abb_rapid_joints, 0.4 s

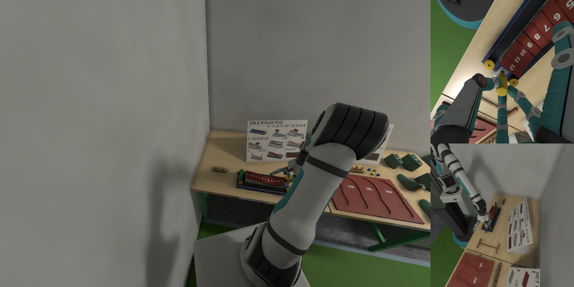R joints 49 27 113 0 39 -10, 378 -372 908, 0 -1 -100, 78 -63 1, 15, tips 0 -15 146, 109 -36 131, 9 13 146, -9 13 147, -112 -36 130. Torso joints 683. Base. Camera 22 166 1634, 70 -16 -69, -23 -97 0
MoveAbsJ [49.4,27.3,113.0,-0.4,38.9,-10.3], vmax, fine, tool0;
g_MoveTo 15.3;
Set_thumb [0.0,-15.2,146.1];
Set_index [109.2,-35.7,130.8];
Set_middle [9.1,12.8,146.4];
Set_ring [-9.2,13.1,146.9];
Set_little [-111.8,-36.2,129.6];
Set_torso [683.2];
Set_base [0.0,0.0,0.0];

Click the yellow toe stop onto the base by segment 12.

MoveAbsJ [49.3,28.2,113.0,-0.4,38.1,-10.2], vmax, fine, tool0;
g_MoveTo 0.3;
Set_thumb [0.0,11.3,127.4];
Set_index [111.4,-36.4,128.8];
Set_middle [-5.2,-6.9,130.9];
Set_ring [5.4,-7.6,130.4];
Set_little [-111.5,-36.0,129.7];
Set_base [0.1,0.0,0.0];
